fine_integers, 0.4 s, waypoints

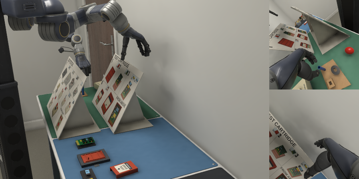R 392 -330 322, 0 0 -100, 100 0 0, 96, tips 15 -12 123, 21 106 124, 4 106 125, -13 107 122, -28 104 102. L 364 155 98, 0 0 -100, 26 97 0, 26, tips 15 -26 125, 23 -67 125, 6 -67 125, -10 -40 66, -21 -39 60. Base. Camera -440 -1483 666, 55 76 -34, 80 -59 -4
39214,-33043,32216,-22214,-22208,44,9600,1497,-1205,12306,2111,10566,12424,396,10633,12532,-1253,10669,12163,-2814,10436,10223,36430,15456,9827,-4052,-31152,21,2579,1517,-2608,12459,2327,-6671,12548,642,-6702,12500,-991,-4009,6597,-2147,-3914,5971,0,0,0

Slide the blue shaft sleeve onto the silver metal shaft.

39212,-33061,32209,-22212,-22211,45,9600,1492,-1200,12307,2112,10562,12425,393,10631,12533,-1256,10666,12164,-2815,10434,10224,36423,15415,5732,-4051,-31152,23,2594,1541,-2629,12387,2337,-6614,12541,640,-6648,12494,-963,-4009,6598,-2121,-3913,5997,1,0,5
